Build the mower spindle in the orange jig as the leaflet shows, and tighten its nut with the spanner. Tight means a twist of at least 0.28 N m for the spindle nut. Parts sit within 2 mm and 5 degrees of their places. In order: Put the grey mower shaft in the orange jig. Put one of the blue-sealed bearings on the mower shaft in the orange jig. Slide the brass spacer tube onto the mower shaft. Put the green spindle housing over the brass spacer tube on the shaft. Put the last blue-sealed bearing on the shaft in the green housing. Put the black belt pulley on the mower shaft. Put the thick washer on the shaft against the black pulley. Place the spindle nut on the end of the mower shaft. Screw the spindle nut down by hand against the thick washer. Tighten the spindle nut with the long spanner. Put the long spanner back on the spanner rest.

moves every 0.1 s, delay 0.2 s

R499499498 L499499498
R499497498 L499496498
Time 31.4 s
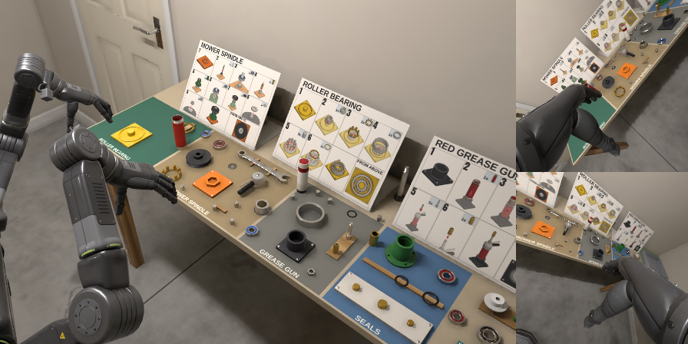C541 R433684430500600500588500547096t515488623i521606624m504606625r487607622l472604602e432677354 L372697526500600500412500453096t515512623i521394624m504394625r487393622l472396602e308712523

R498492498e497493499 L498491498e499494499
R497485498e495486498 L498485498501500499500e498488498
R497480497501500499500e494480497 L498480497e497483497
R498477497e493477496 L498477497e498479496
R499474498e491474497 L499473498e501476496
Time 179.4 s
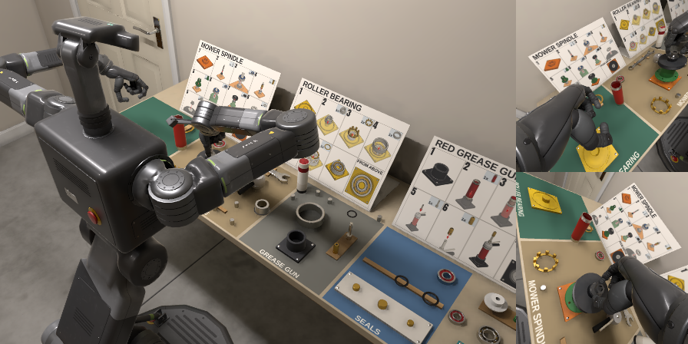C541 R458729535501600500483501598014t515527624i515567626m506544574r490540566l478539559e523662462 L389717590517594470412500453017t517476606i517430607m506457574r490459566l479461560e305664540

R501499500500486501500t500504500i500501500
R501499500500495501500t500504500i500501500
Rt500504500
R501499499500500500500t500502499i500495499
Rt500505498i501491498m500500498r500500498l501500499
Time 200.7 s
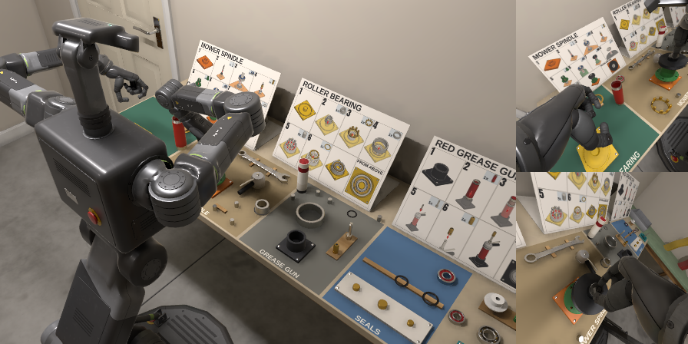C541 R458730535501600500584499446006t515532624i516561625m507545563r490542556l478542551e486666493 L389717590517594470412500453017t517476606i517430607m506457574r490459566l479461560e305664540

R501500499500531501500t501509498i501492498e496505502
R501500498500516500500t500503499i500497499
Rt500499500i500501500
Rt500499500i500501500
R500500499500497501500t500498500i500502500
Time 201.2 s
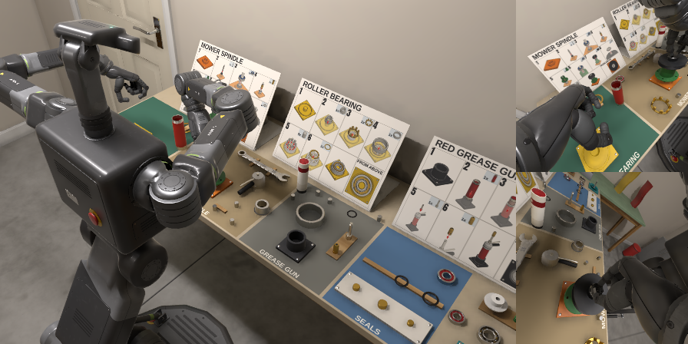C541 R458730536500600500540499409007t515531625i516561626m507545563r490542556l478542551e484667494 L389717590517594470412500453017t517476606i517430607m506457574r490459566l479461560e305665540

R501500499500487501500t500498500i500502500
R501499499500476500500t500496500i499505500m500500502r500499501l500499501
R501499499501463500500t500497500m500501504r500497503l500499504e502496499
R500499499501453500500m500499505r500498506l500499503e509499496
R501499498500448500500i500501500m500498507l501498504e516503493
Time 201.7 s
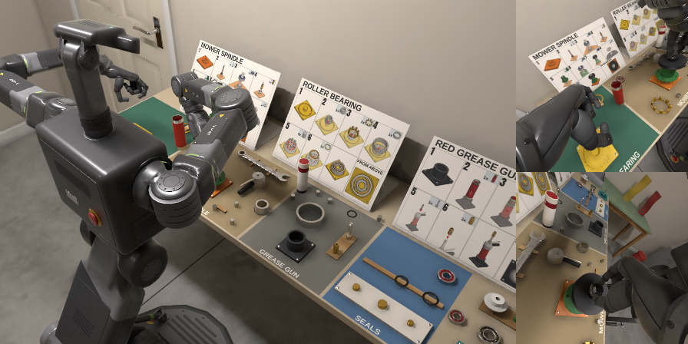C541 R458730536500600500562500421013t515527625i515565626m507545564r490542556l478541552e485666494 L389717590517594470412500453017t517476606i517430607m506457574r490459566l479461560e305664540

R501500498500446500500r500500503l501499504e518502492
R500498499500447500500m500499505r500500502l501499504e522502489
R500499499500446500500r500500502e527505485
R500501499500447500500r500500502l500500502e533513480
R501499500501446500500m499500501r500500502e535506476
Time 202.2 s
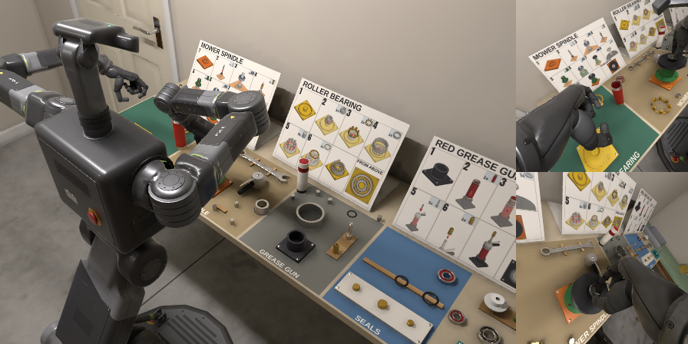C541 R458730536500600500600500496015t515526625i515568626m507543572r490540562l479539558e494666490 L389717590517594470412501453017t517476606i517430607m506457574r490459566l479461560e305664540

R501499499501447500500r500500502
R501499499500447500500
R501499499500447500500
R501499499500447500500
R501499499500448501500
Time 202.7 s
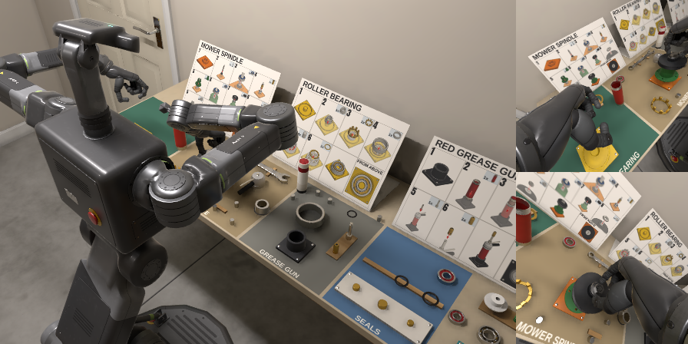C541 R458730536500600500551500586015t515526625i515568626m506543574r490540565l478539560e515665473 L389717590517594470412501453017t517476606i517430607m506457574r490459566l479461560e305664540

R501499499500450501500t500503500i500497500
R502499500500459501500t500506500i500494500
R502499501500469501500i500494500
R501499501500482501500t500505500i500493500
R501499500500492501500t500505500i500498500
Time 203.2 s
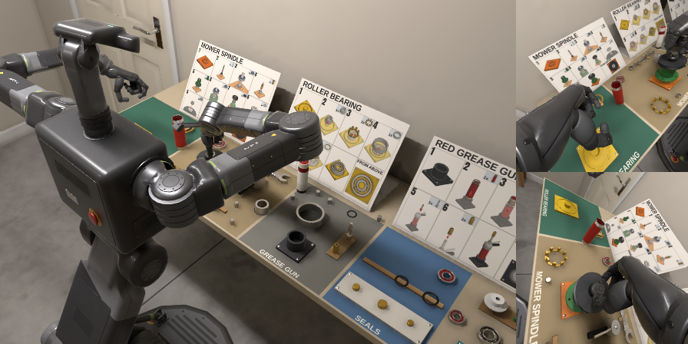C541 R458730535501600500468501595010t515529625i515565626m506543574r490540565l478539560e524661461 L389717590517594470412501453017t517476606i517430607m506457574r490459566l479461560e305664540

Rt500502499i500496499
Rt501506498i502492497m500500499r500500499l501500499
Rt501510497i502487496m500500497r500500497l501500497
Rt501512496i502486495
Ri502487496m500500497r500500497
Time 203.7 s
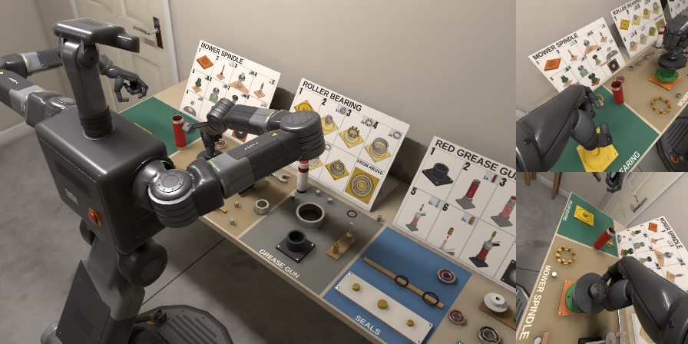C541 R458730535500600500457500590006t515532625i515562626m506543574r490540565l479539560e524661460 L389717590517594470412500453017t517476606i517430607m506457574r490459566l479461560e305664540

R501499498500509500500i502488496m500500497r500500497l501500497
R501499498500520500500m500500497
R500499499500534500500m500500497r500500497e495520510 Le500501500
R500499499500546500500m500500497r500500497l500500498
R500499499501554500500
